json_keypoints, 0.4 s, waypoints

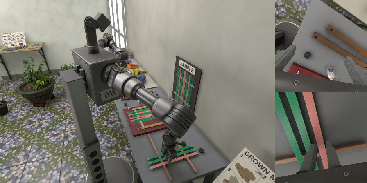R 228 -514 43, 0 0 -100, -28 -96 0, 21. L 386 295 177, 0 0 -100, 100 0 0, 110. Base. Camera -263 -936 908, 48 72 -51, 82 -57 -3
{"right": {"points": [227.5, -513.3, 163.1, 233.9, -493.7, 43.1, 222.1, -533.3, 43.1]}, "left": {"points": [385.8, 295.2, 296.9, 451.1, 295.4, 177.0, 321.1, 295.3, 176.8]}, "base": [0.0, 0.0, 0.000]}

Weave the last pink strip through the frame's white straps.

{"right": {"points": [227.4, -511.6, 144.7, 233.7, -492.0, 24.7, 221.9, -531.7, 24.7]}, "left": {"points": [385.6, 295.5, 296.9, 451.0, 295.7, 177.1, 321.0, 295.3, 176.6]}}
